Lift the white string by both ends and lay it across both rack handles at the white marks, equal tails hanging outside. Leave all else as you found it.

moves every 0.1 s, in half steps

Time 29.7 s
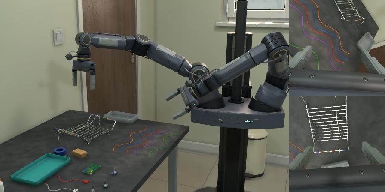C516 R427614682495600493421500561110e498567724 L532635661420558513478450584110e640557631

done
